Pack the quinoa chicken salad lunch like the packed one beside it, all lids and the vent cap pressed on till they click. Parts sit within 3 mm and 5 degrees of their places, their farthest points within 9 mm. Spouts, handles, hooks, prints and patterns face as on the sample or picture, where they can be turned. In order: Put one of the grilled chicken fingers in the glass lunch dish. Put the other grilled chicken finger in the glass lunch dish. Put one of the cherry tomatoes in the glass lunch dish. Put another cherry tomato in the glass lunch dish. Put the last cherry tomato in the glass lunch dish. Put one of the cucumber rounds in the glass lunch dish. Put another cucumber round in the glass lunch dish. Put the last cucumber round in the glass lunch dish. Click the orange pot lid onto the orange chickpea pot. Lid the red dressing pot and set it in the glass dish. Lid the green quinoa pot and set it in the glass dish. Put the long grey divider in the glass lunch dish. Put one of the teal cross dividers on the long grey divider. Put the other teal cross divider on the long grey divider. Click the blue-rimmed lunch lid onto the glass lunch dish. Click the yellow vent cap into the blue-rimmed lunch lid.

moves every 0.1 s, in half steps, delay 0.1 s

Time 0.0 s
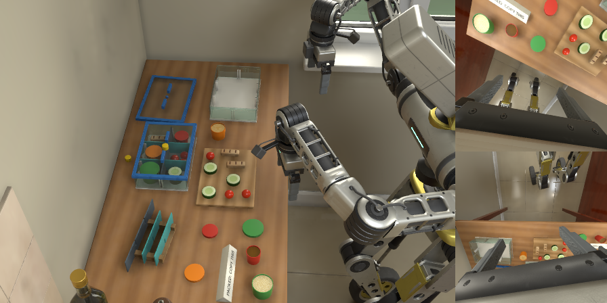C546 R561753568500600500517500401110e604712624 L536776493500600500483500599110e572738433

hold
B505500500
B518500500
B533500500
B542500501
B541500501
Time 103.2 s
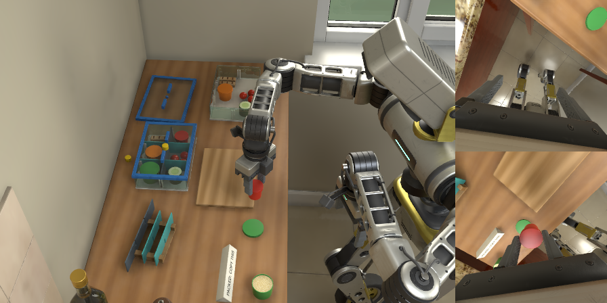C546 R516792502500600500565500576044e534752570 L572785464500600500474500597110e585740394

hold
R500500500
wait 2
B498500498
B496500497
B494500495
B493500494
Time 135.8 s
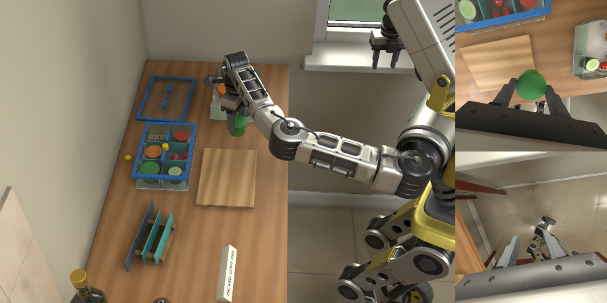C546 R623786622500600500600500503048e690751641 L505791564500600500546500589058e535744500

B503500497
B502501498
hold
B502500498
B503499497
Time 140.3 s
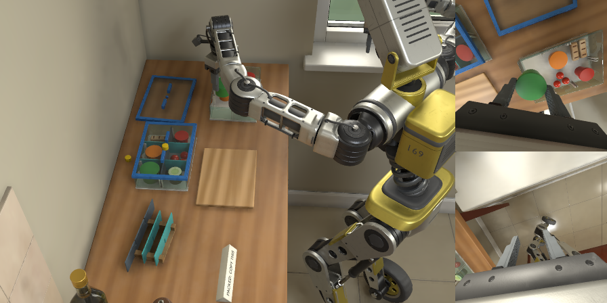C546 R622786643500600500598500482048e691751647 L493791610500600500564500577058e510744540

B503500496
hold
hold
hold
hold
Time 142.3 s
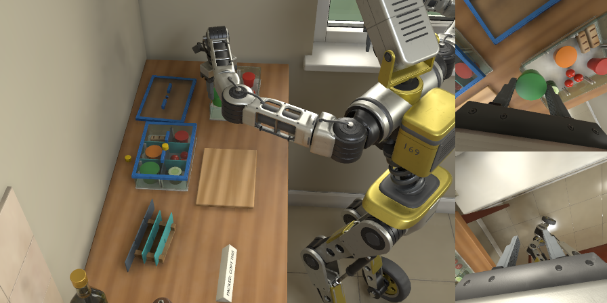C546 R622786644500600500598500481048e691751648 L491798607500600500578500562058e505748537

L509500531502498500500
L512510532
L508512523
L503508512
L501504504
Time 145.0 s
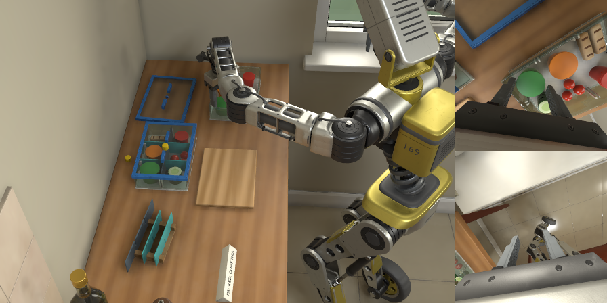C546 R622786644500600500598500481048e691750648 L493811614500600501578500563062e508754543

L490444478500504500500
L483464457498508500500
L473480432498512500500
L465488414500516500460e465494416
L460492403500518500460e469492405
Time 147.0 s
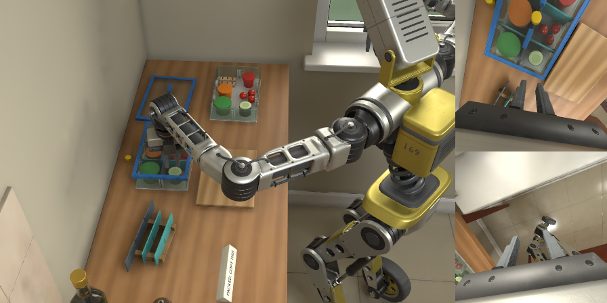C546 R622786644500600500598500481048e691751648 L457796524500600500599500512020e506750472

L462516400500518500500
L460516401500518502500
L460516401500520502500
L460516401498520500500
L460514401498518500500
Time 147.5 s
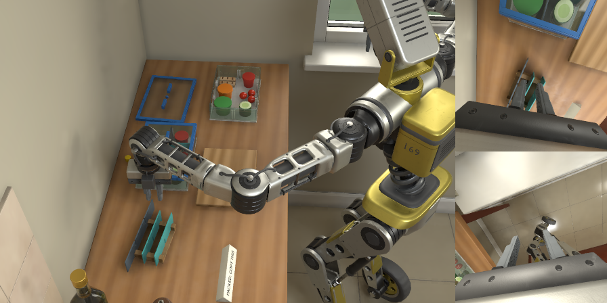C546 R622786644500600500598500481048e691751648 L447800497500600501600500494020e510751464

L462514402500518500500
L467514413500516500500
L471514429498514500500
L481514455499510502500
L490514478499508502500
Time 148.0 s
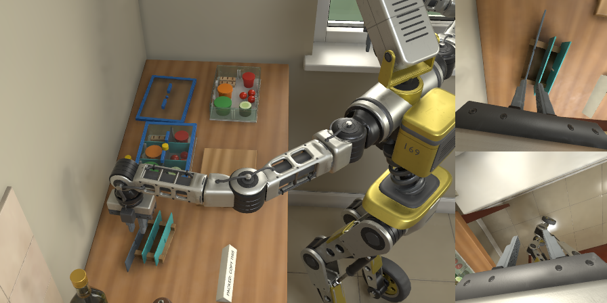C546 R622786644500600500598500481048e691751648 L438804474501600500598499480020e510752465

L496508493
hold
hold
L500500500
L500502500
L497510503
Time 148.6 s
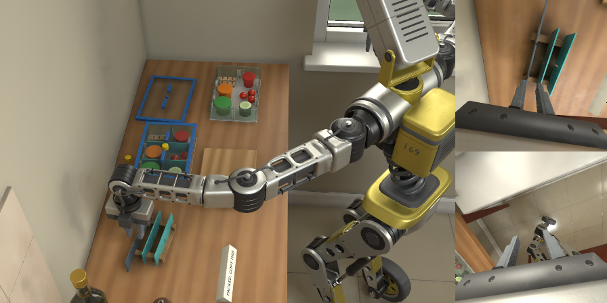C546 R622786644500600500598500481048e691751648 L437805473500600500597500478020e509752466

L493522504
L491534506501502498500e488502517
L491540506e490502519
L495534503
L498528500
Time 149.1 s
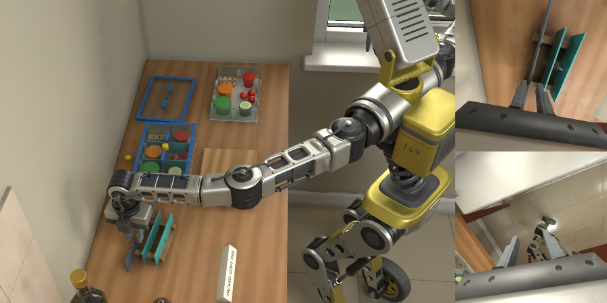C546 R622786644500600500598500481048e691750648 L436812474501600500597500477020e507753469

L500518500
L498510500
hold
hold
hold
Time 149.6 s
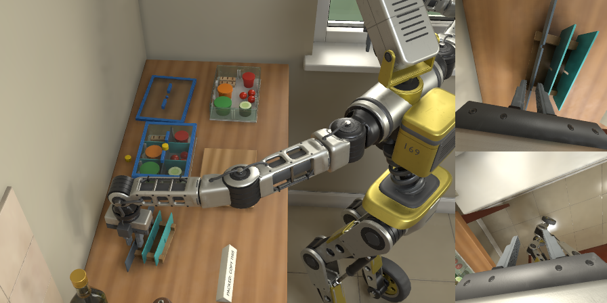C546 R622786644500600500598500481048e691751648 L435816474501600500597499477020e507754471

L500500500500500500480
hold
hold
hold
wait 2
L500488500
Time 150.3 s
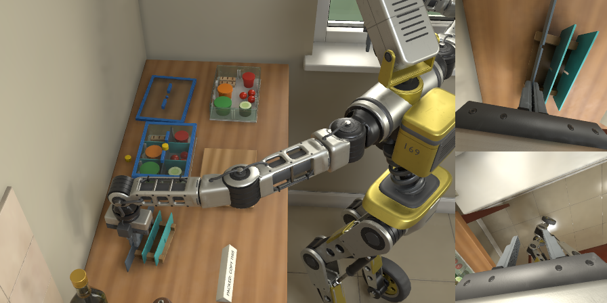C546 R622786644500600500598500481048e691751648 L435816474501600500597499477002e507754471

L500472500
L502444501
L506426509
L519432537
L533450570500498500500
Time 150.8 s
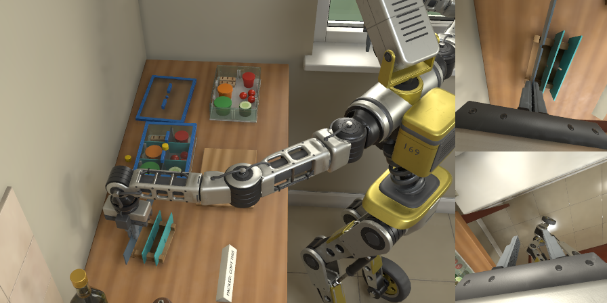C546 R622786644500600500598500481048e691751648 L436806475500600500597500477002e507752469

L542464591
L544472596500498500500
L546478598
L547484600501498498500
L547490600501496498500
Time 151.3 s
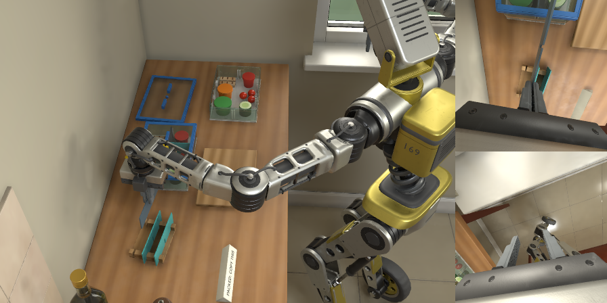C546 R622786644500600500598500481048e691751648 L445796494499600500598500478002e510750465

L547494600
L547498600500498500500e486492526
L547500600500498500500e485488532
L547500600
L546500598502496500500
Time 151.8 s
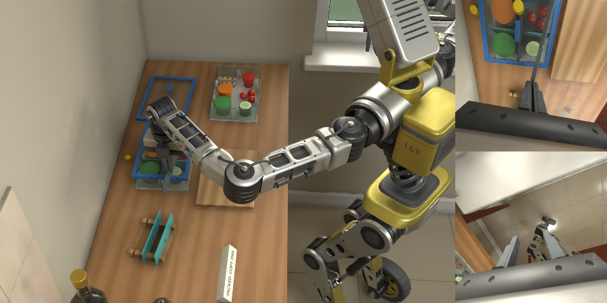C546 R622786644500600500598500481048e691750647 L458794524500600500598500481002e507749471

L545500600
L545500600
L547500600500498500500
L546500598
L546500598500498500500e485492574
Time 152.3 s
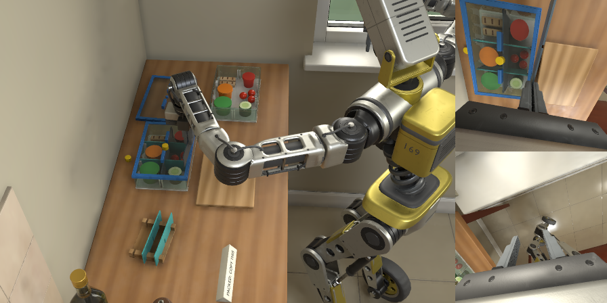C546 R622786644500600500598500481048e691751648 L471794550500600500599500483002e501748485

L547500600502496500500e488490579
L547500600e493490582
L546500598500498500500
L544502598500498500500
L546506598
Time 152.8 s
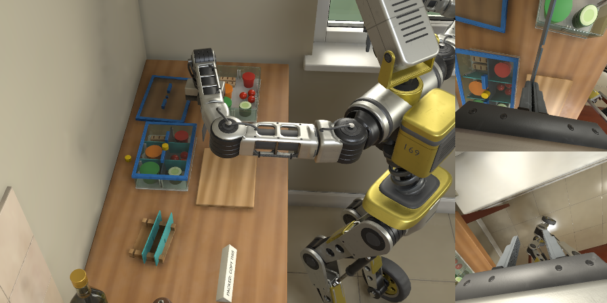C546 R622786644500600500598500481048e691751648 L483795576500600500599500486002e498746506

L546510598502498500500
L544512598502496500500
L544516598
L546518596500498502500e536500596
L542518591e541498587
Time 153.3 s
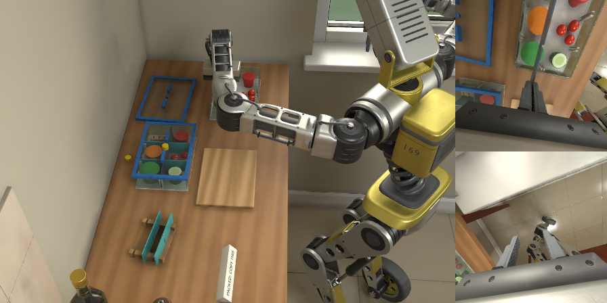C546 R622786644500600500598500481048e691751648 L495797603500600500599500488002e503748531

L538514579500498500500
L526512557
L515506536
L506502515
hold
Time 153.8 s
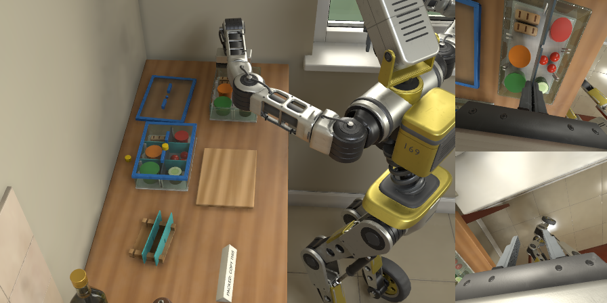C546 R622786644500600500598500481048e691751648 L503801621500600499599500489002e513748550

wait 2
L500500500
L500502500
L500504500
L500508500
L498512500
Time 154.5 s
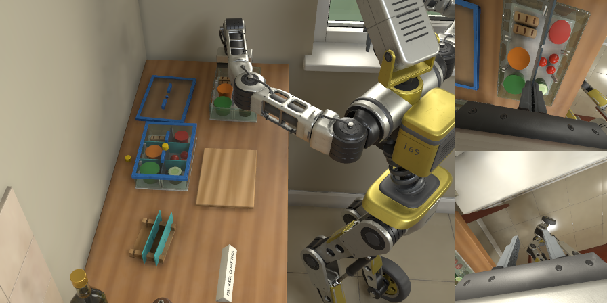C546 R622786644500600500598500481048e691751648 L503801621500600499599500489002e513749550

L498512500
L500512500
L500512500
L500512500
L500510500
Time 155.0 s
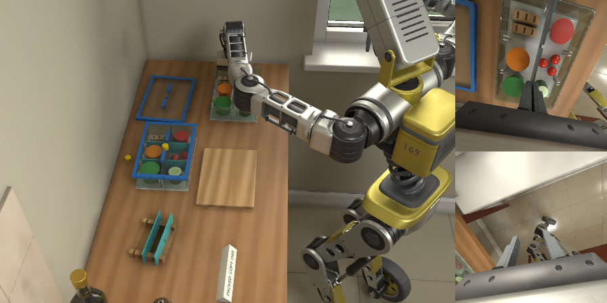C546 R622786644500600500598500481048e691751648 L503805622500600499599500489002e513750550

L500510500
L500512500
L500512500
L500512500
L500512500
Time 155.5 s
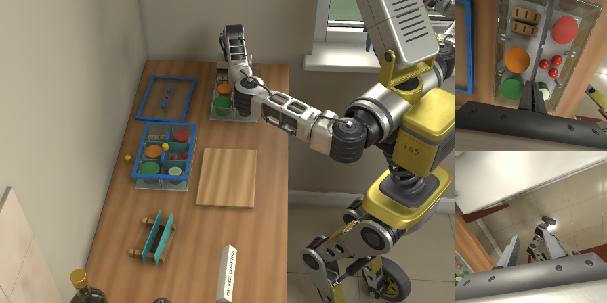C546 R622786644500600500598500481048e691751648 L503808621500600499599500489002e513752550

L500512500
L500510500
L500510500
L500512500
L500512500
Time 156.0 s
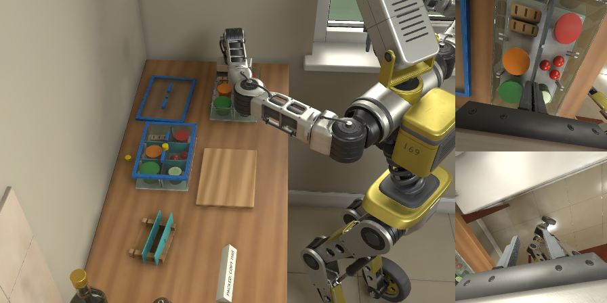C546 R622786644500600500598500481048e691751648 L503811622500600499599500489002e513754550

L500512500
L500510500
L500512500
L500512500
L500512500
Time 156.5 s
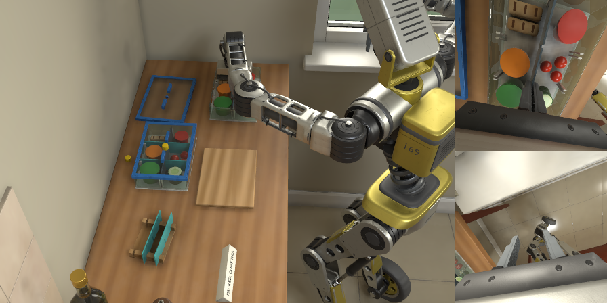C546 R622786644500600500598500481048e691751648 L503813621500600499599500489002e513755550

L500510500
L500508500
L500504500
hold
L500502500500498500500
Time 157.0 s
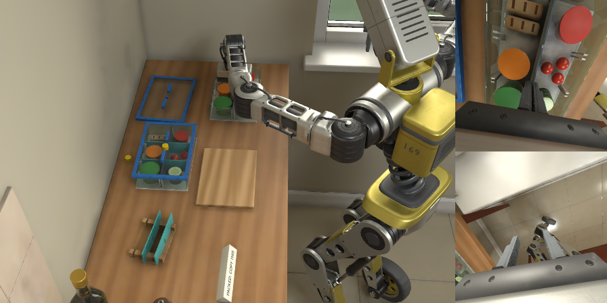C546 R622786644500600500598500481048e691751648 L503816621500600500599500489002e513757550

hold
hold
L500500500500500500510
L500500500500500500506
hold
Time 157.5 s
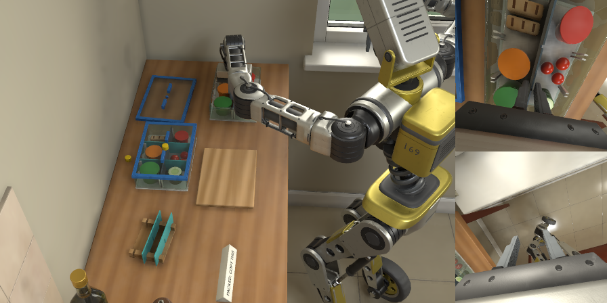C546 R622786644500600500598500481048e691751648 L503816621500600500600500490012e513757550

hold
hold
hold
L500488500
L500472498
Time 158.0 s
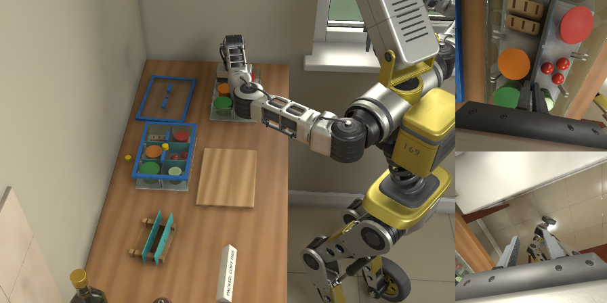C546 R622786644500600500598500481048e691751648 L503816621500600500600500490006e513757550

L498448490e489466490
L492434475
L477442446500502500500
L465466416498504500514
L457484399
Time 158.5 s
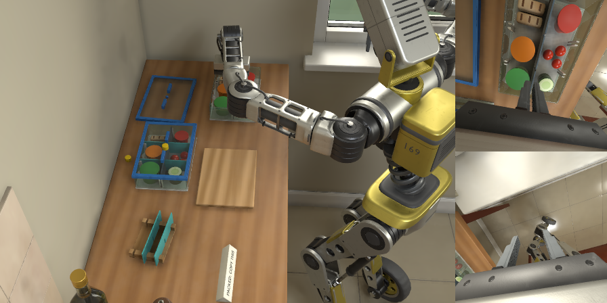C546 R622786644500600500598500481048e691750648 L500803613500600500599500489006e509750544

L459494397500502500500
L459498397500502500500
L459500397e478494400
L459498397500504498500
L459498399
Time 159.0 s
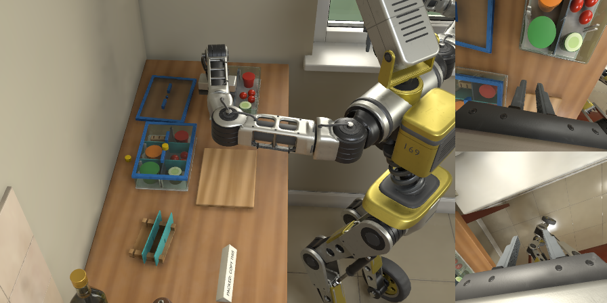C546 R622786644500600500598500481048e691751648 L489802586499600500599501487020e499749517

L459498399
L459498399498502500500
L459498397498504500500
L459498397
L459500397500502500500
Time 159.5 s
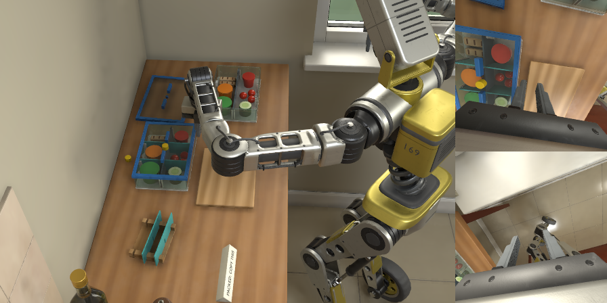C546 R622786644500600500598500481048e691751648 L478801559500600500599500484020e499750492

L459500399500502500500e525496424
L459500399498502500500
L459500399498502500500
L459502397
L459502397500502500500
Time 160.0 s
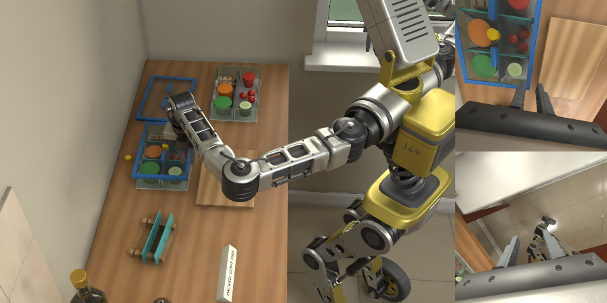C546 R622786644500600500598500481048e691751648 L468801531500600500598500482020e506750472

L459502399500504500500
L459504399
L459508397498502500500
L459510397500502500500
L459510399500504500500
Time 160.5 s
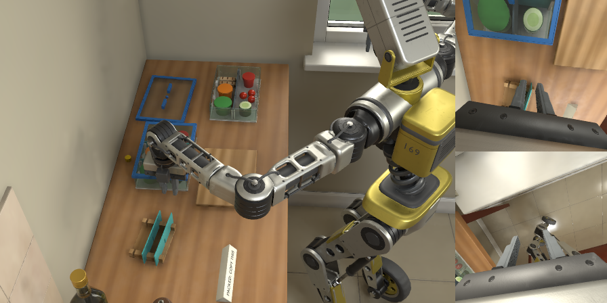C546 R622786644500600500598500481048e691751648 L457802504500600500598500480020e513751460

L460510401
L461512407
L465510416499502502500
L475506440
L485504463
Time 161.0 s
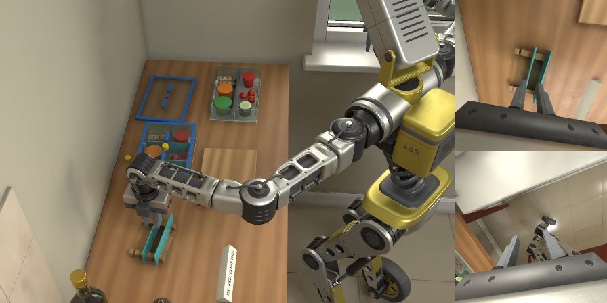C546 R622786644500600500598500481048e691751648 L448805481500600500598500478020e516752457

L492502483500500500500
hold
hold
hold
L499508502
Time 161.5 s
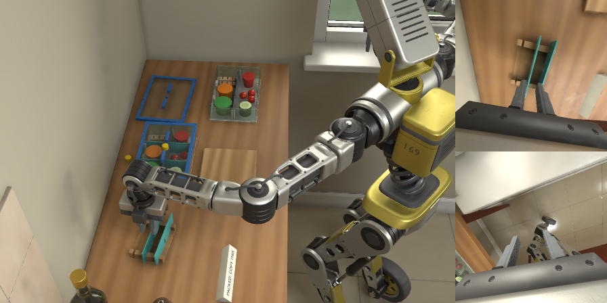C546 R622786644500600500598500481048e691751648 L445805476500600500597500478020e515752458

L497520505500502500500
L497536505
L497546503
L499540502
L500526500
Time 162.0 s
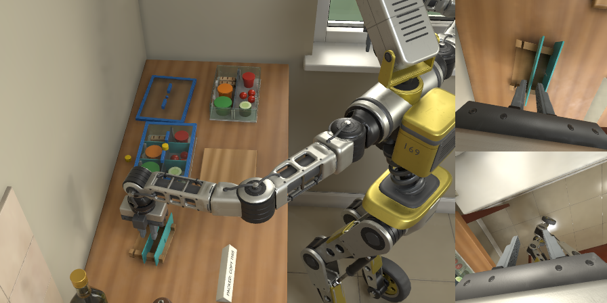C546 R622786644500600500598500481048e691751648 L445812477500600500597500477020e515753458

L500514500
L500508500
hold
hold
L500500500500500500480
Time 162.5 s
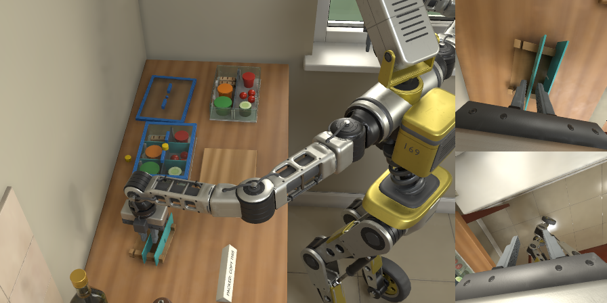C546 R622786644500600500598500481048e691751648 L445816477500600500597500477020e514753459

hold
hold
hold
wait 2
L500486500
L500470500
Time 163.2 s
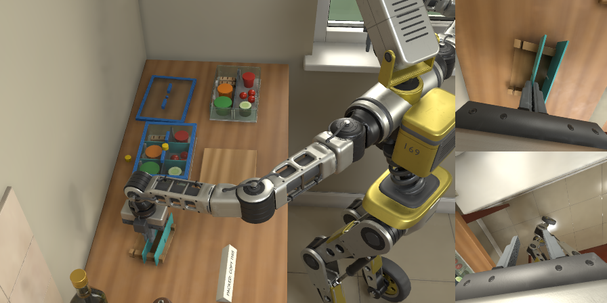C546 R622786644500600500598500481048e691751648 L445816477500600500597500477002e514753459

L500448502
L503434505
L508442515500496500500
L513464530500488500500
L524478558500480498500
